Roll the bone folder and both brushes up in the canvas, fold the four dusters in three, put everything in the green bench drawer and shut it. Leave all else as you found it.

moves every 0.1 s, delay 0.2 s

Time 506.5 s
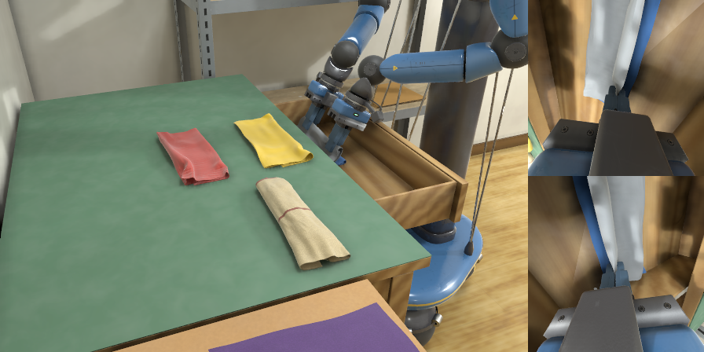C530 R531651576456588485416453471006e590577655 L543651541456589485584546529004e640577521

hold
R500499500500500500516 L501500501500500500518
L501499500
R500499500
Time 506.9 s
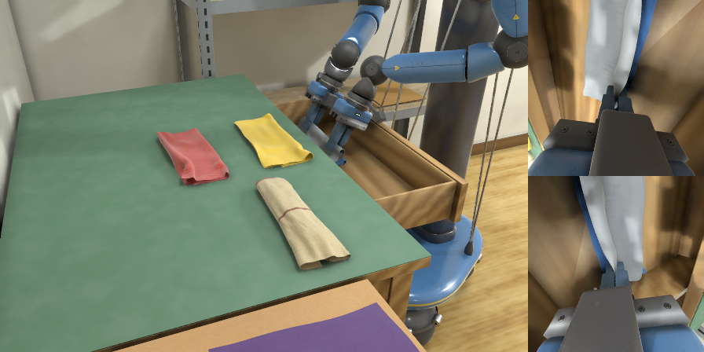C530 R531651576456588485416453471008e590577655 L544651542455588485583547529017e641577520

R500499500 L500499500
R501498500 L501498500
R507490503 L505490502
R512482505500500499500 L508482503500501499500
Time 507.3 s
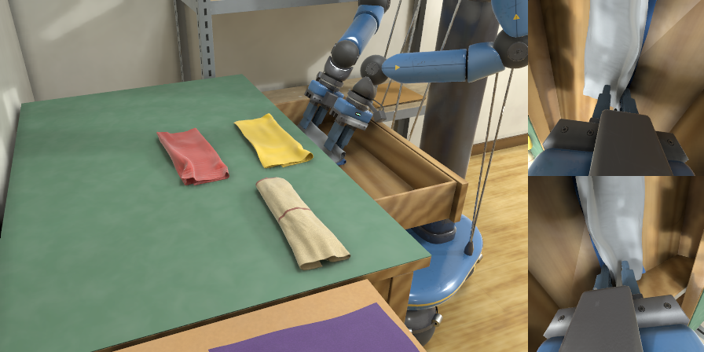C530 R531650576456588485416453471022e590577655 L544650542455588485583547529022e641577520

R509477504501500497500 L507477503501501497500
R504476502502500496503 L503476502501500496504
R501475500502500496500 L501475500501500495500
R499474499502500495505 L499474499502500495506
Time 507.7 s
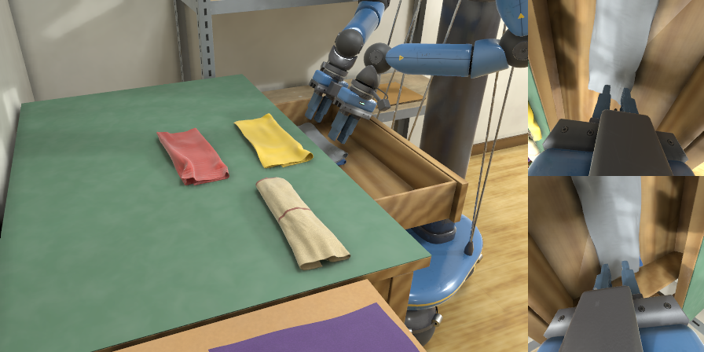C530 R535642578459590485415456470022e591576658 L547642543458590486585545529022e643576519

R497475499502500494500 L498475499502500495500
R496476499502500494500 L496476500502500494500
R494477499502500494500 L493477500502500493500
R490478499502500494505 L490478499502499493504
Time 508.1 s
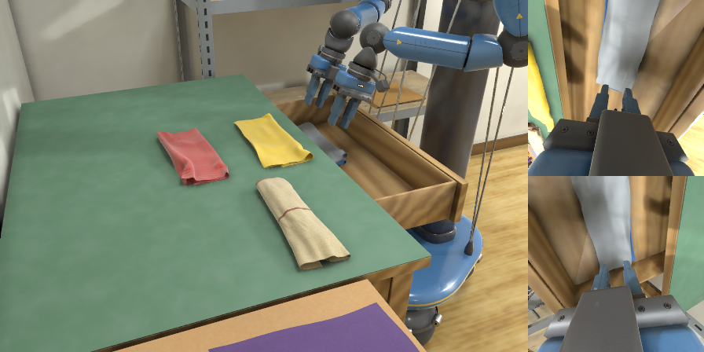C530 R534631577466593488412464469027e591577656 L547631542465593488588537530028e643576521

R486479499503500493500 L486478498502499493500
R485480498503500494500 L485480498502500494500
R490488499 L490488499
R497496500501500499500 L497496500501500499500
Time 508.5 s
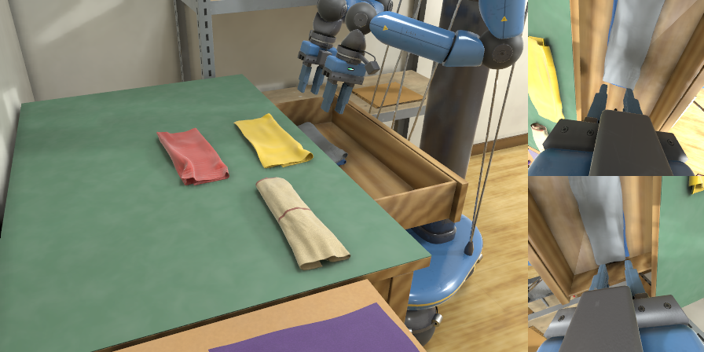C530 R530623577474596490409472468032e590579648 L543623542474596491591528531032e634579526

hold
hold
hold
hold
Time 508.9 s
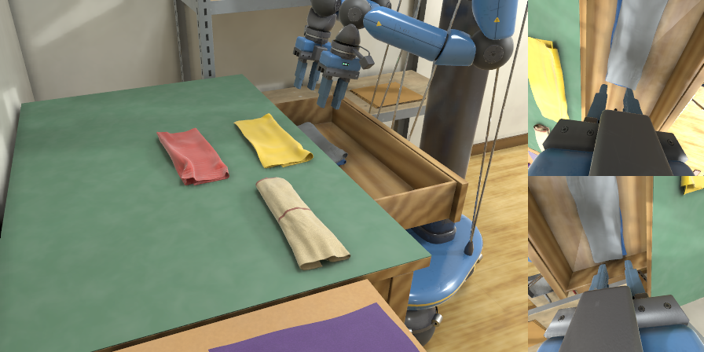C530 R528620577477597492408476468032e588580644 L540620542477597492592525532032e630580528

R499501499 L499501500
hold
hold
L500500500
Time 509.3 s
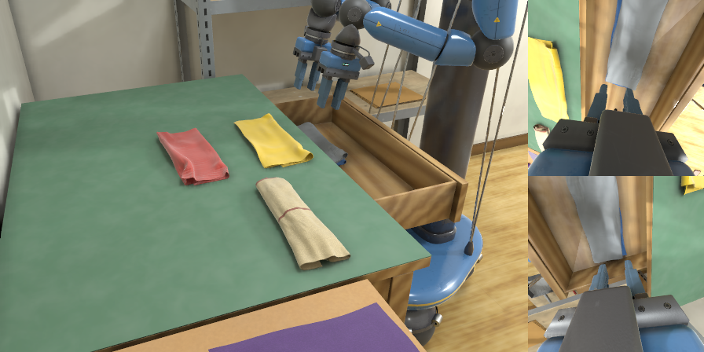C530 R528620577477597492408476468032e588580644 L540620542476597492592525532032e630580528

hold
hold
B500502500
B500509500
B499519500
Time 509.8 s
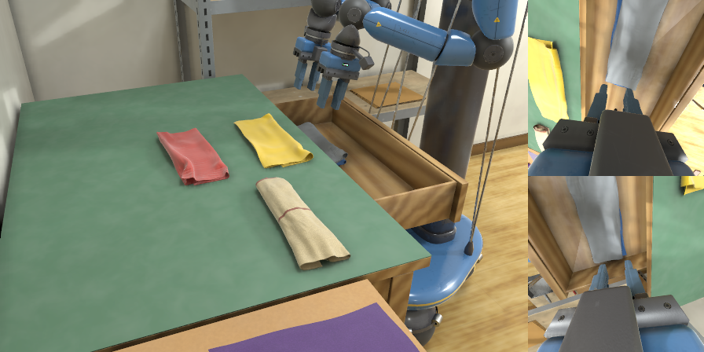C530 R528620577477597492408476468032e588580644 L540620542476597492592525532032e629580528

B499529500
L502500497 B500537500
B500544499
B499549499
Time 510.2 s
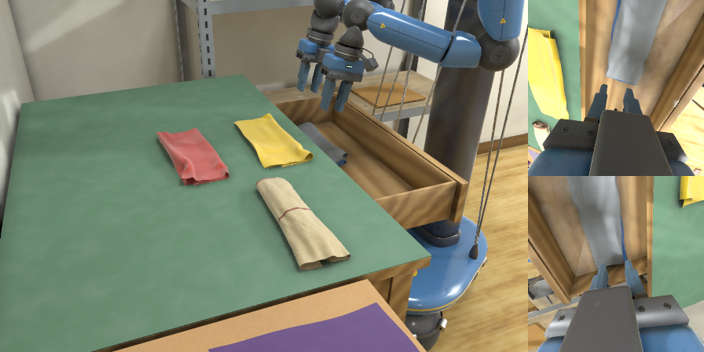C530 R530620571477597492408476468032e591580637 L542620536477597492592525531032e632580521

B499553499
B500555499
B500555499
B499552500
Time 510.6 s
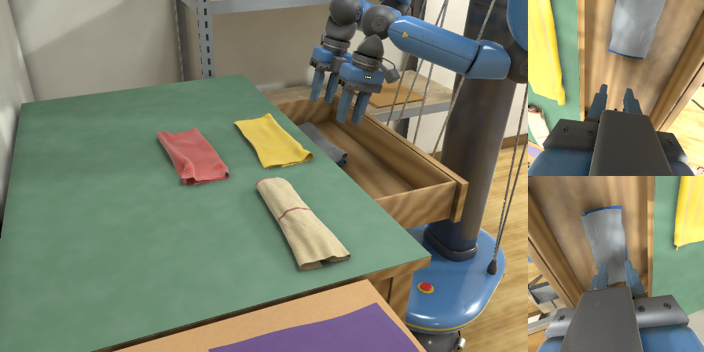C530 R538620551477597492408476468032e598580618 L550620516476597492592525531032e640580501

B499549500
B500545499
B500538499
B500530500
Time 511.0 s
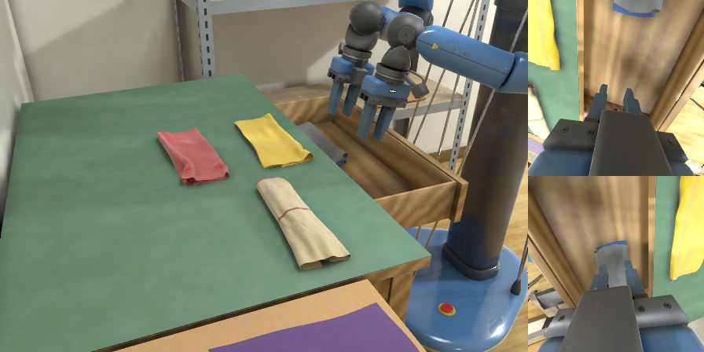C530 R545620531477597492408476468032e607580596 L557620496476597493592525531032e648580479

B499521500
R499500502 B500512500
hold
hold
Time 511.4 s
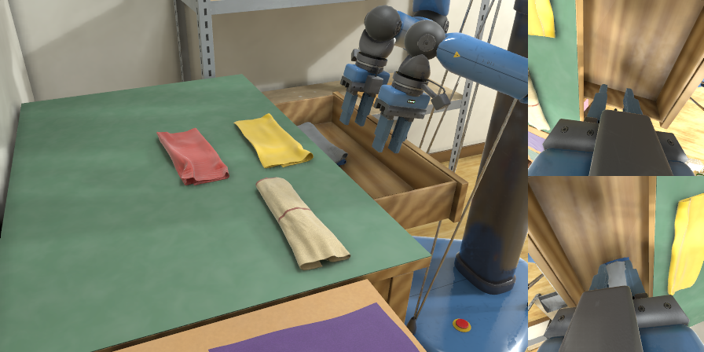C530 R551620515477597493408476468032e611580583 L563620481476597493592525531032e652580466

hold
hold
hold
hold
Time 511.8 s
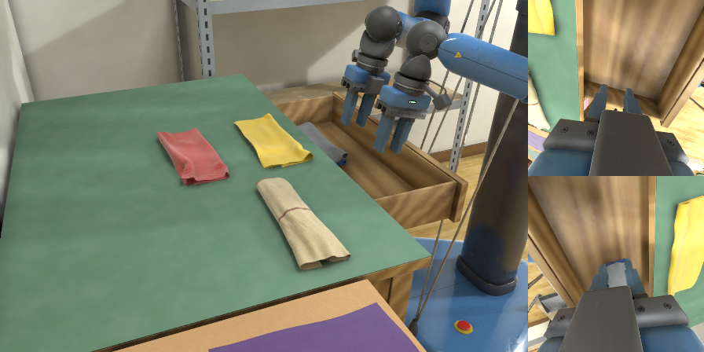C530 R551620515477597492408476468032e612580582 L563620480476597492592525531032e653580465

hold
hold
hold
hold
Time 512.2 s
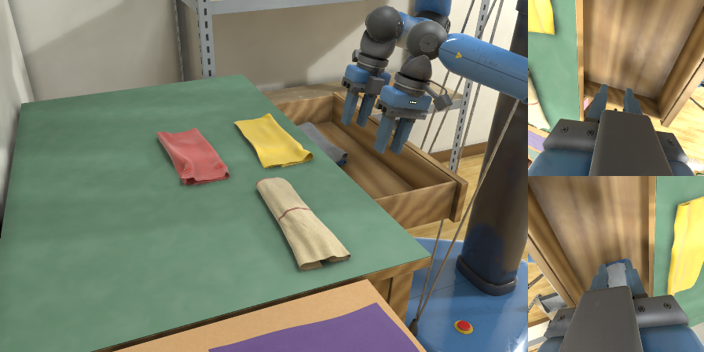C530 R551620515477597492408476468032e612580582 L563620480476597492592525531032e653580465

R486496505501500498500 L486496505501500498500
R472493510501500496503 L473493510501500496503
R465493511501500495500 L466493511502500495500
R464495511502500495504 L465494511502500495504
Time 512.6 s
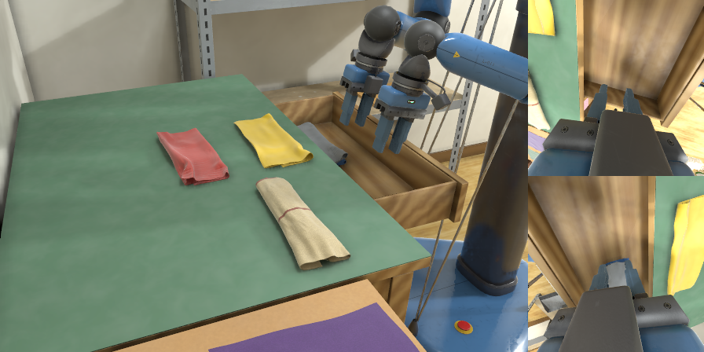C530 R551620515478597492408476468032e611580580 L563620481477597492592524531032e650580466

R465496510502500496500 L466495510501500495500
R467496509502500496500 L467496510501500495500
R467497508502500496500 L467497509502499495500
R466499507502500496500 L467498508502499496500
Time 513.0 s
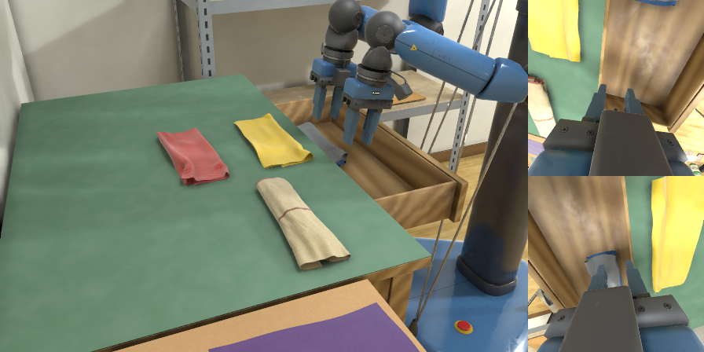C530 R533617521485599494407484468036e603581570 L546617486485599495594516532036e630580471

R466500507502500496500 L466500507502500496500
R466501507502500496500 L465502506502500496500
R465503506502500496500 L465503505501500497500
R465504505501500497500 L465504505501500497500
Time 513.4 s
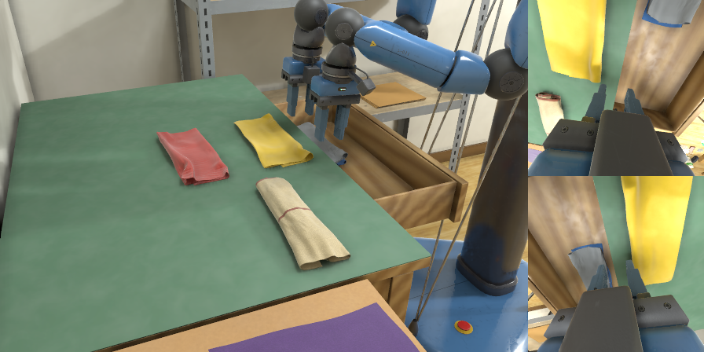C530 R519616524492600497406492467036e591580563 L532616490492600497594508533036e612576475

R465505504501500497500 L465505505502500496500
R467506503501500497500 L468505504502500497500
R480504502501500498500 L480503501
R494501501 L494501500500500500500
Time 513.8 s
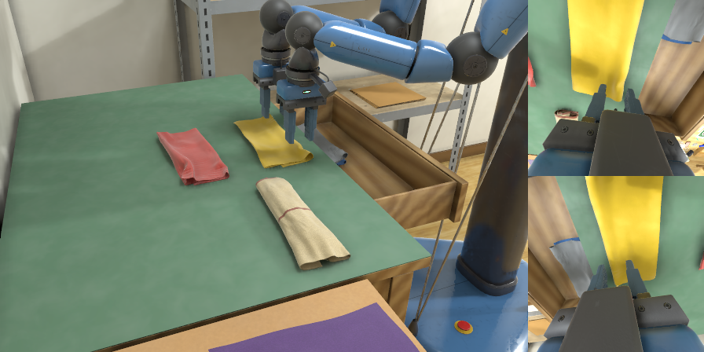C530 R503618527498600499406498467036e576576558 L516618492499600499594501533036e595568477

hold
hold
hold
hold
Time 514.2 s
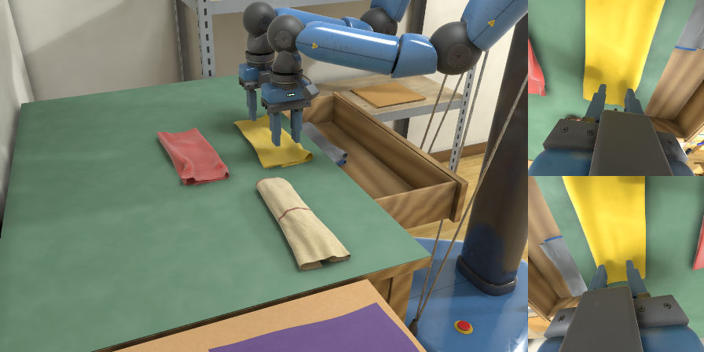C530 R498619527500600500406500467036e571574557 L511619493500600500594500533036e589565478

R499505500500501500500 L496506506
R500510500 L494510512
R501511501 L496510509
R501510501 L500509504
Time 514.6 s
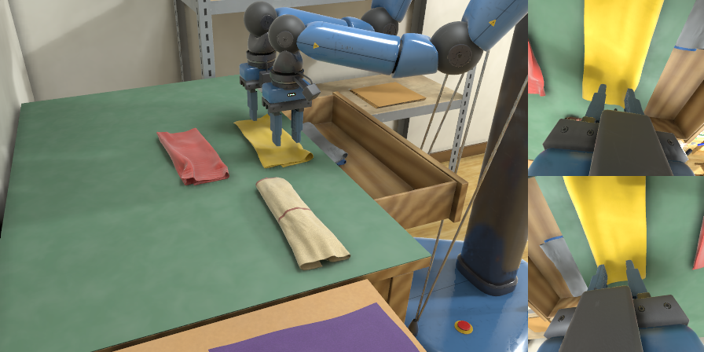C530 R498620527500600500405500467036e571574557 L510620494500600500594500533036e589565479

R500509500 L500509501
R500507500 L500508500
R500504500 L500504500
hold
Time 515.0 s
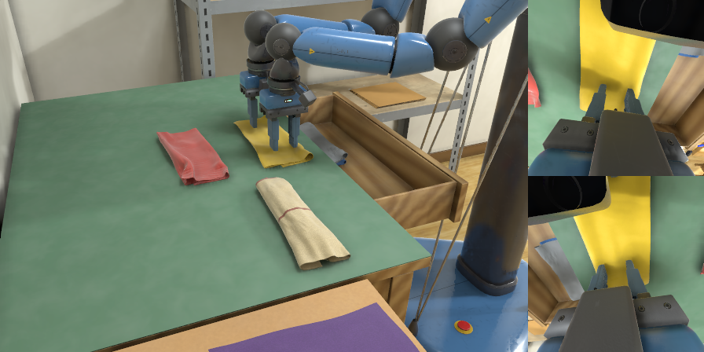C530 R498625528500600500405500468036e572574557 L509625496500600500594500533036e588564480

hold
hold
hold
hold
L500499499
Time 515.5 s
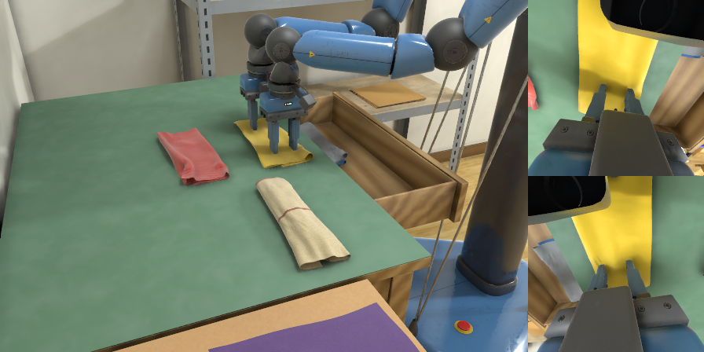C530 R498626528500600500405500468036e572574558 L509626496500600500594500533036e588564480

hold
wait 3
L500501500
R500501500 L500502500
R500502500
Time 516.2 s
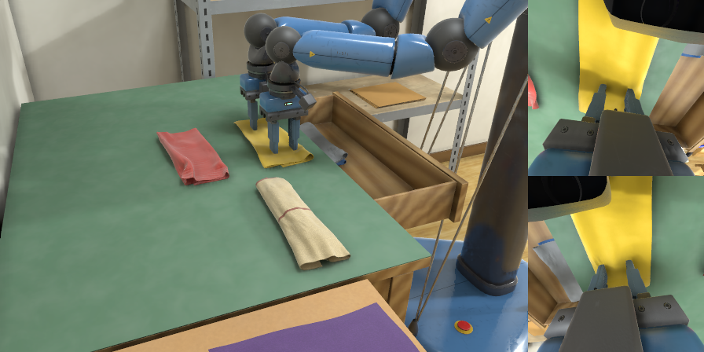C530 R498626528500600500405500468036e572574558 L509626496500600500594500533036e588564480

R503501501 L503501501
R508501503 L508502503
R512501504 L513502505
R513501504 L515502505500500499500
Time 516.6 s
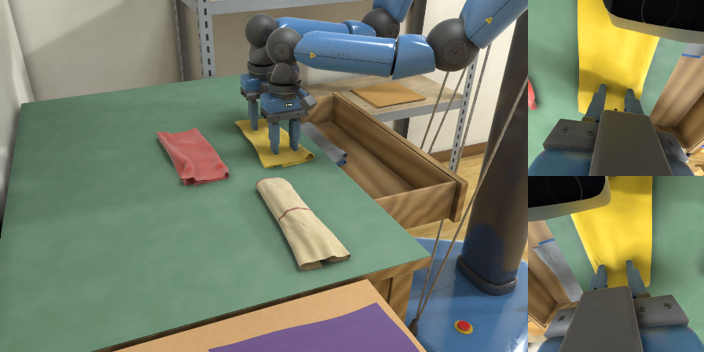C530 R498626528500600500405500468036e572575558 L510626496500600500594500533036e588564480

R513501504 L515502505
R512501505 L514502505
R512502505 L514503505
R512502505 L514503505
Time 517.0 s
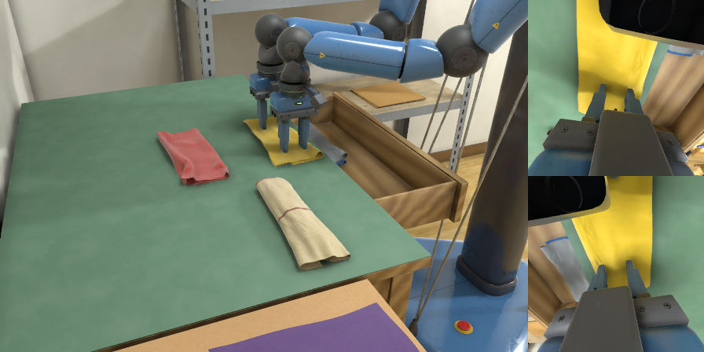C530 R504626530500600500405500468036e577576560 L516626499500600500594500533036e593567480

R513502505 L515503505
R513502505 L515503505
R513502505 L515503504
R512502505 L514503504
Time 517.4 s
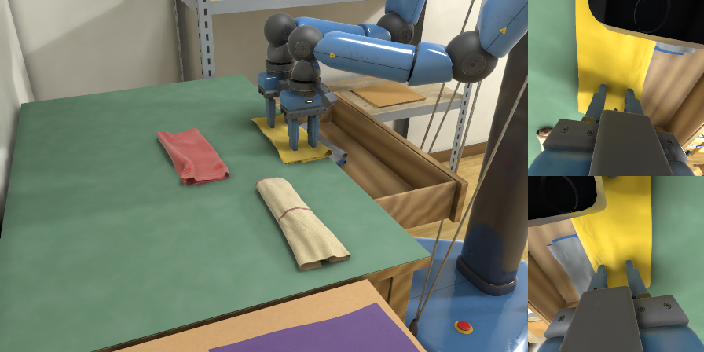C530 R510626532500600500405500468036e582578562 L521626501500600500594500533036e598570480

R512502504 L514503505
R512503504 L515503505501500498500
R510502504 L512503504
R506502502501500499500 L507503502500500499500
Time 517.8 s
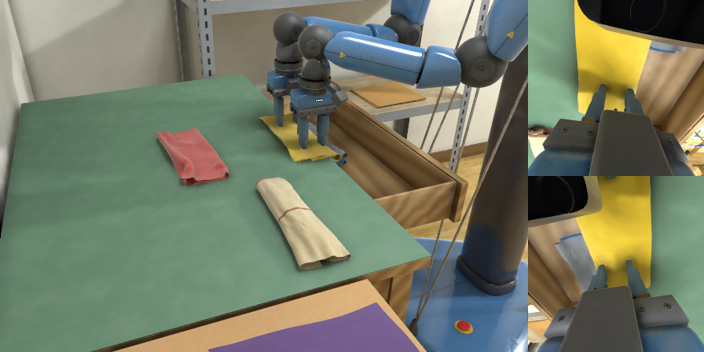C530 R515627533500600500405500468036e587579564 L527627503500600500595500533036e603572480

hold
hold
hold
hold
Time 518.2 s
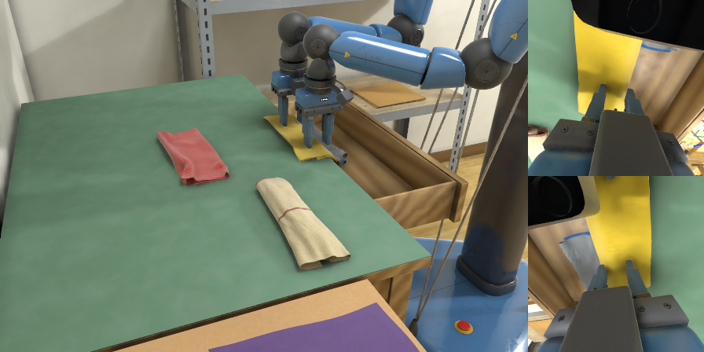C530 R517627534500600500405500468036e590580565 L529627503500600500594500533036e605573479

R501499501499499501508 L502500500500500501510
R502496501499499503515 L502497500499500502518
R503494501498500504500 L502495500498500503500
R504495501498500505523 L503496500498500505526
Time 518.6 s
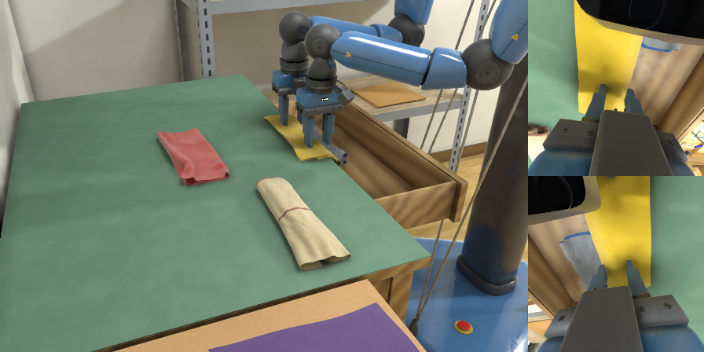C530 R517626534498600500406498467036e590580565 L530626503499600500594501533036e606574479

R504499502497500508500 L503499501497500509500
R505501502496500512509 L503501502496500512511
R505502502495500514500 L503502502495500514500
R504502502495500514500 L503503501495500514503
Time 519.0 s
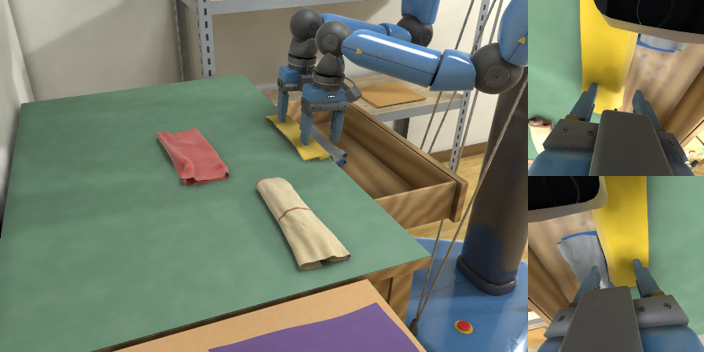C530 R519625535488599496406487468068e597581567 L530625504488599496594512532072e611576479

R503503502495500514500 L502504501495501513500
R502504501495500514504 L501504501495501513503
R501505500495500513500 L500505500495500513500
R500505500495500513500 L500506500496500513503
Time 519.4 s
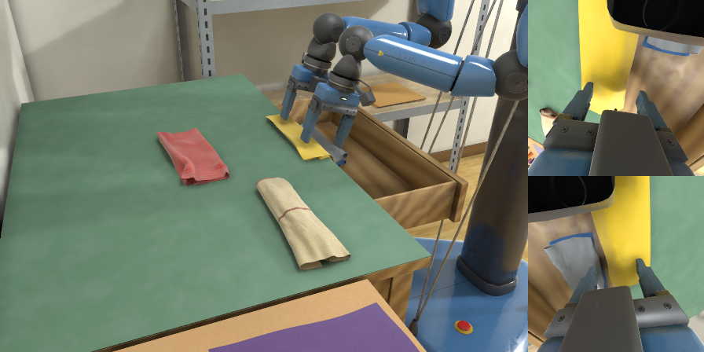C530 R520626536467594489411465469074e611580573 L531627504468594489589534530082e621578477

R499505500495500514500 L500506500496500513500
R499505500495500514503 L499506499495500514500
R498505499495500515500 L498506498495500515500
R496504498494500515500 L496506499495500515505
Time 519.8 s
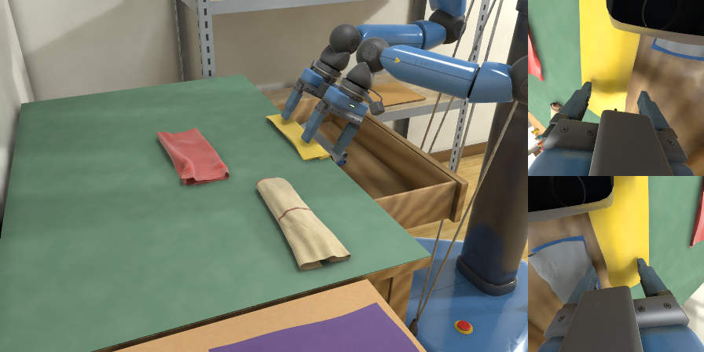C530 R520628536451586483419448472074e622578579 L531629504453587484582550528085e629580475

R496503498494500515500 L495506498494500516500
R495503498495500515503 L495505498494500516500
R494503498496499511500 L494504498496500511500
R493502497497500506500 L491503497498500506500
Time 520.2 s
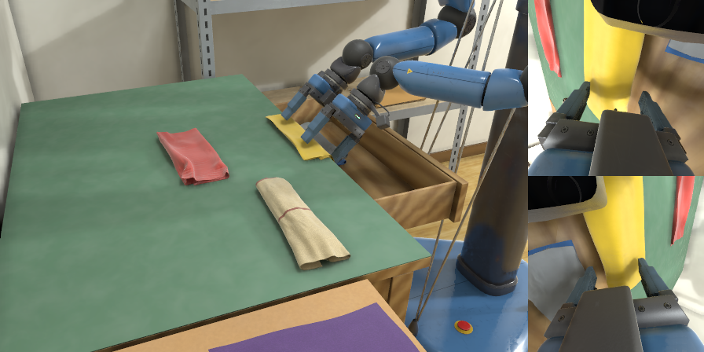C530 R519630535432569476435428478080e629576583 L530632503432569476566572522090e634581472

R490502496498500504500 L487503495499500504500
R489502495499500504500 L486503494499500504500
R492501497 L491501496
R497500499500500501500
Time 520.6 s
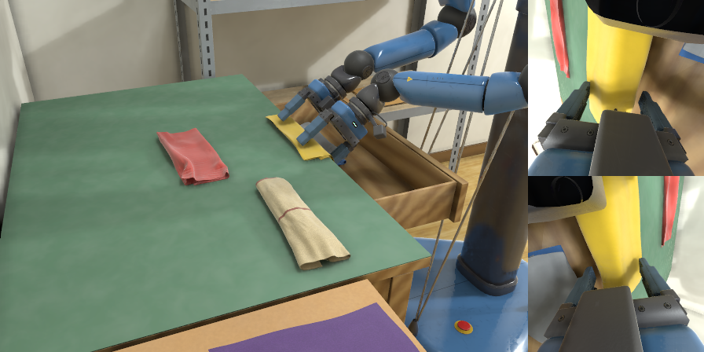C530 R515631534425561473443421480080e629576583 L525633502425561474558579520090e634581473

hold
hold
hold
R498500499499500502500 L496500499499500502500
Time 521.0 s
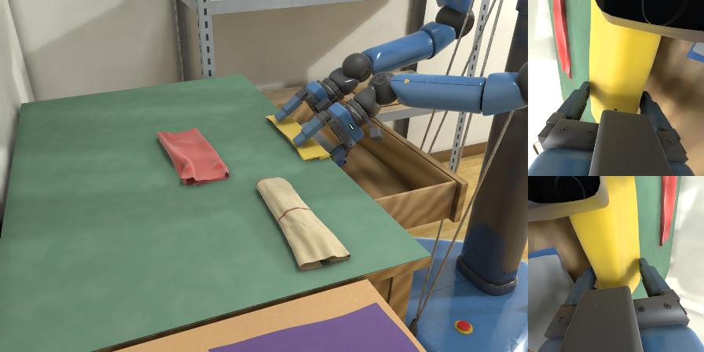C530 R514632533424559473444420480080e628576582 L524634501424560474557580519090e633580473

R497500498499500503500 L494500499498500504500
R497500499499500503500 L495499499499500504500
R498499499499500504497 L497499500499500504497
R500498500 L502498500
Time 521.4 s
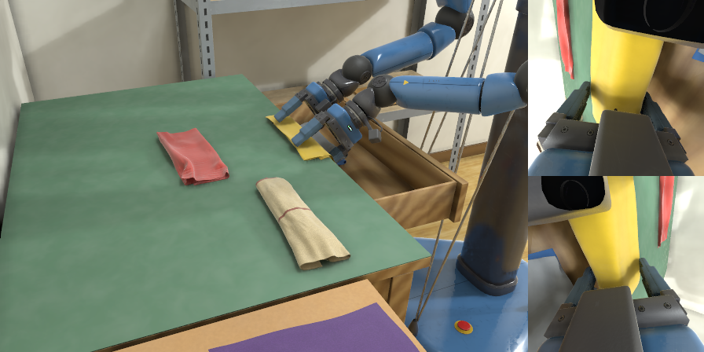C530 R513632532422557473446418481080e628576582 L522634501422557473554582518090e632580474

R502498501 L505496502500500501492
R503497502499500500495 L508495502500500500500
R504497502499500500491 L509495503500500500491
R504496501 L509494504
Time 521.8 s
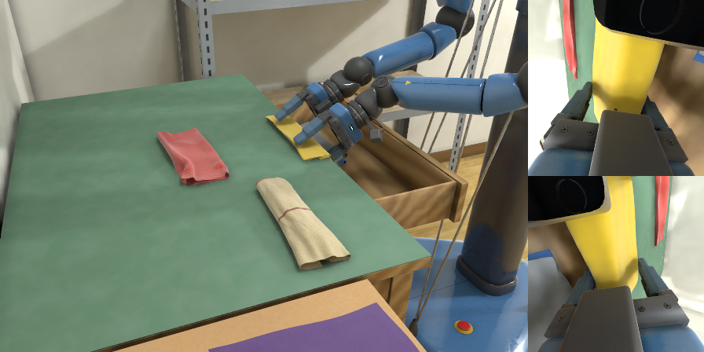C530 R513631533421554472449416482075e628576582 L523632501420554473551584518082e633580473

R505496501500500500493 L509494503500500500491
R506496502 L508494503
R506496503500500500490 L507495503500500500489
R505495502 L507495502
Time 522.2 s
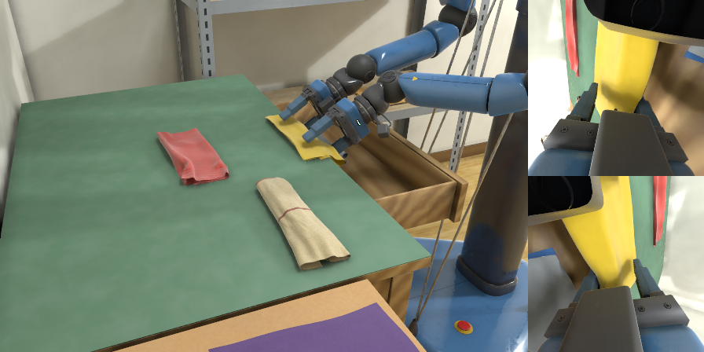C530 R515629533421554472449416482061e630576583 L527630503420554473551584518064e636581472

R505495502500500500490 L506494502500500500489
R505495502 L505494502
R504495502501500500490 L504495501500500500490
R503495501 L502495501
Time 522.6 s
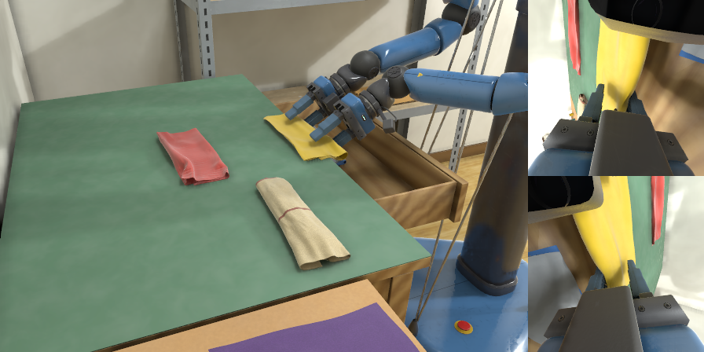C530 R517627534421554472449416482041e633574585 L530627504421554473551584518042e637581470

R502495500500500500491 L501495501500500500490
R502496500 L502496501
R502497501500500500489 L502497500500500500489
R502499501 L501499500
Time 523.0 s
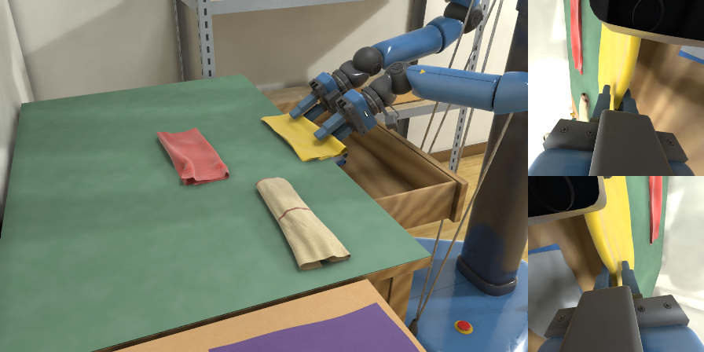C530 R518626535421554472449416482022e634574586 L531626504420554473551584518022e638581470

R502501501500500500494 L501500500500500500494
R502501500500500500494 L501501501500500500494
R501501500
hold
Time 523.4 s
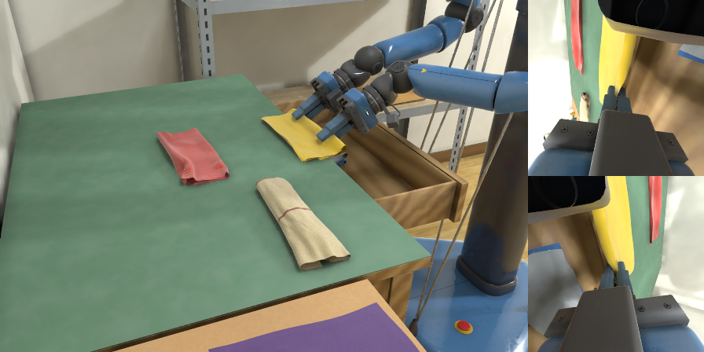C530 R519625535421554472449416482009e635573586 L531625504420554473551584518007e639581469

hold
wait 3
R501493500501500498500 L500493499500500497500
R502486500501500495500 L499486499501500495500
R502483500502500494500 L498483499502499494500
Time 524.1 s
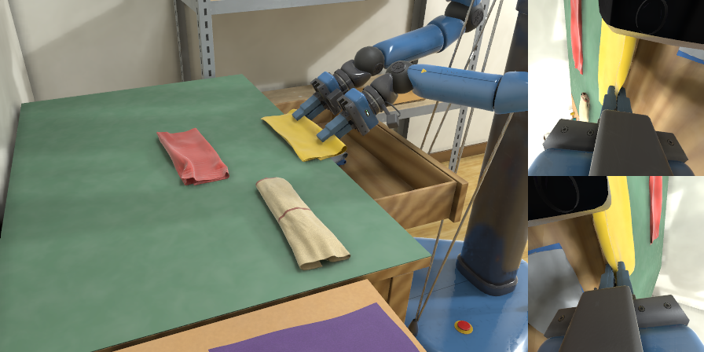C530 R520625535421554472449416482009e635573586 L531625504420554473551584518007e639581469

R501483500502501494500 L498484499502499494500
R500483500502501494500 L499484499502500494500
R499483500502500494500 L499483500502500494500
R499483500502499494500 L499483500502500494500
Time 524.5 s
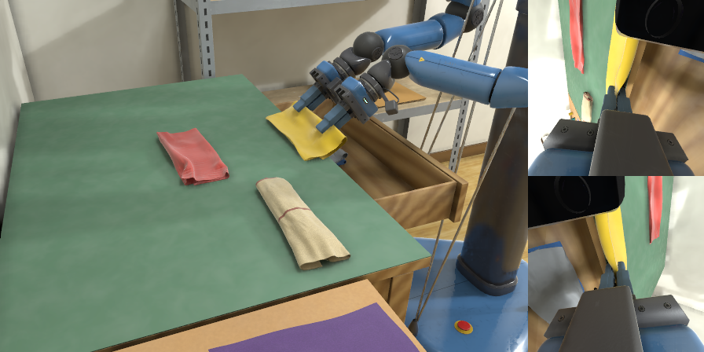C530 R520620535425560474443420480009e635573586 L531620504425560473557580520007e638581470

R499484500502500494500 L500484500502500495500
R499490500 L500490500502500497500
R500497500501500499500
hold
